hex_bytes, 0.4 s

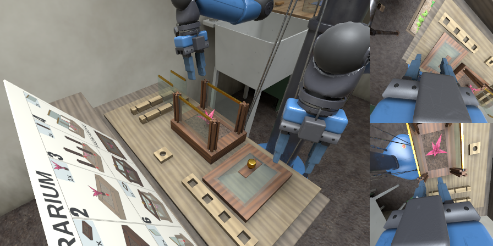R 33 337 619, 17 96 -23, -79 0 -61, 33. L 218 351 275, -8 98 -17, -90 0 44, 51. Base. Camera 540, -1 67 75, 100 2 0

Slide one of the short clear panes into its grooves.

38E94E7918067AF7E5A6E80080080080080080074E800800800
